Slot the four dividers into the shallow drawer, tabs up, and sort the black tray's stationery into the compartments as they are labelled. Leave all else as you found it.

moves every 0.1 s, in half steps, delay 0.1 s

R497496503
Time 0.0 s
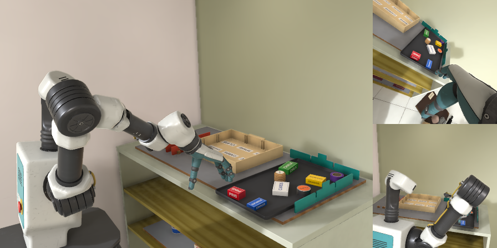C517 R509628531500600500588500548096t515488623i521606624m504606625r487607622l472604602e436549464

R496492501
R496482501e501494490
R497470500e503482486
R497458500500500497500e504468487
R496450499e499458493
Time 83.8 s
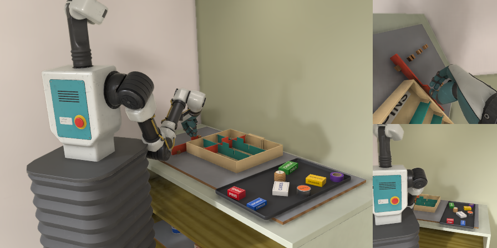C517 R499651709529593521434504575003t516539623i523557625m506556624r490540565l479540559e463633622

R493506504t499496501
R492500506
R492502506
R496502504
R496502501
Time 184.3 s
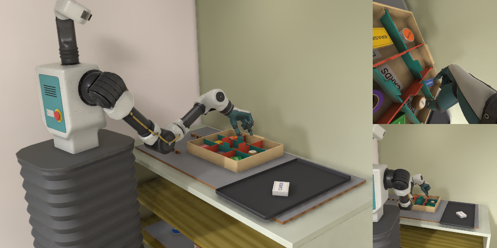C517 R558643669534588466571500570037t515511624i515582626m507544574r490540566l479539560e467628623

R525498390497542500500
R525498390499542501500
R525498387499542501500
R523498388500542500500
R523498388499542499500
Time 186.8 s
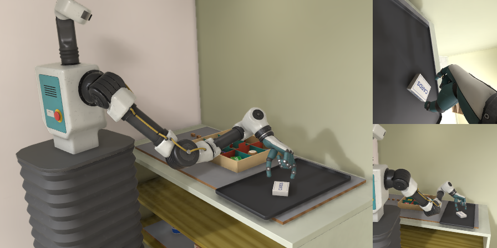C517 R575655586485588454596501471045t515506624i515587626m507544574r490540566l479539560e487625582

R497548503
R499526501
hold
hold
hold
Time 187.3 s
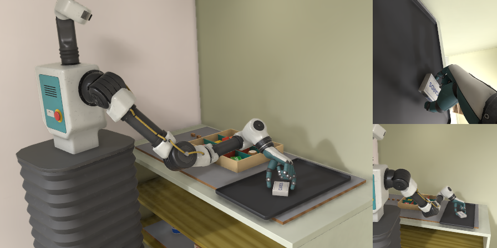C517 R575662586486588454596501471045t515506624i515587626m507544574r490540566l479539560e486627583

hold
hold
R496494499
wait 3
Rt500505500i500496500
hold
Rt500505500i500496500
Rt500504500i500496500
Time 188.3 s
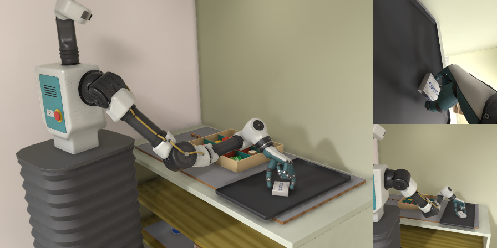C517 R575662586486588454596501471038t515510624i515584626m507544574r490540566l479539560e486627582

Rt500504500i500496500
Ri500496500
Rt500503500i500495500
Rt500504500i501500500
Rt501503500i501497500
Rt501508499i501492499m500500498r500500498l500500498
R497492500t501510499i501487498m500500497r500500497
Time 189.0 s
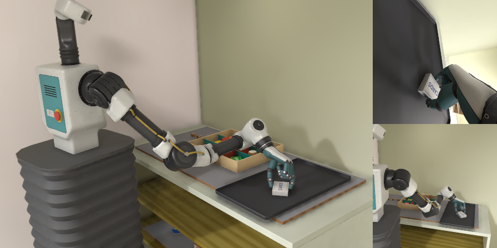C517 R575661586486588454596500471032t515514624i515580626m507544574r490540565l479539559e486627582

R497470500t501510499m500500497l501500497
R499442501499498499500t501512498i501487498m500500497r500500497
R497410506499496499500i501488499m500500497r500500497l501501497
R492398514500490500500m500500497
R485418530500478500500m500500497r500500497l500500498
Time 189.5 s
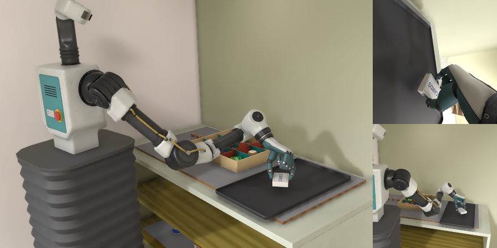C517 R575650587487587453596500473031t515515624i515578625m507544569r490540561l479540555e487625581

R478456545500466500500t500512499m500500497l500500498
R475488557499460501500m500500497r500501497l500500498
R474496561500458500500
R475498560500458500500m500500497l500501498
R474498558500458500500
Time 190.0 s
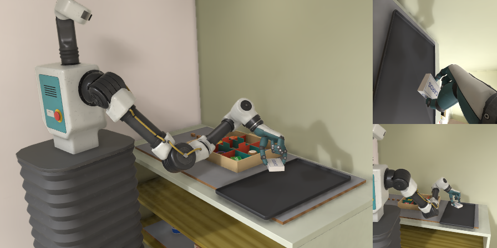C517 R571643598501587451600500501031t515515624i516578626m507544565r490541557l479540553e485628581

R474498558500456500500m500501498r499501499
R474498558500458500500
R475498557501458501500
R475498557501458501500
R475496557500456500500
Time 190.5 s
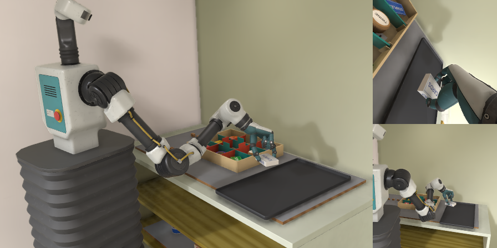C517 R566643614519587455592501539032t515515624i516578626m507545563r490542556l478541551e478633582

R475496557500456500500
R476496558500456500500
R476496555500458500500
R475498557500458500500
R476498555501458501500
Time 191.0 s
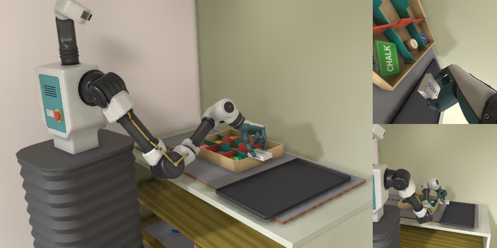C517 R561643628533587464572501569032t515515624i516578626m507545563r490542556l478541551e474636584

R476498555501458501500
R476498555500458500500
R475496557501456499500
R476496555501456499500
R476496555501458501500
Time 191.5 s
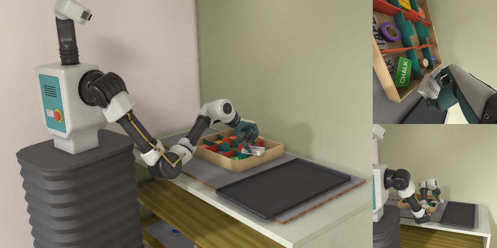C517 R557644641544587478543501590032t515515624i516578626m507545563r490542556l478541551e472637587

R478496557500458500500
R478498557500458500500
R478498557500456500500
R478498554501458501500
R476496555501456501500t501512498i500488498r500501499l500501500
